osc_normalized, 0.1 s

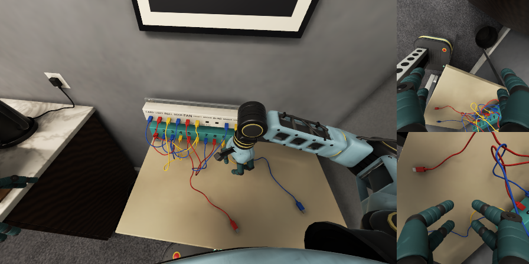R 348 -179 972, 0 -1 -100, 95 32 0, 26, tips 18 -21 131, 19 21 131, -19 21 131, -19 -22 131. L 303 439 1021, 5 -26 -96, 99 16 0, 112, tips 19 66 131, 19 -66 131, -19 -66 131, -19 66 131. Base. Camera 127 -12 1446, 63 -11 -77, -17 -99 0

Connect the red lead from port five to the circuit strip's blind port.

[-0.072, 0.022, -0.062, 0.003, 0.002, -0.202, 0.53, 0.000, 0.000, 0.000, 0.000, 0.000, 0.000, 0.000, 0.000, 0.000, 0.000, 0.000, 0.000, 0.000, 0.000, 0.000, 0.000, 0.000, 0.000, -1.00, 0.000, 0.000, 0.000, 0.000, 0.000, 0.000, 0.000, 0.000, 0.000, 0.000, 0.000, 0.000, 0.000, 0.000, 0.000]
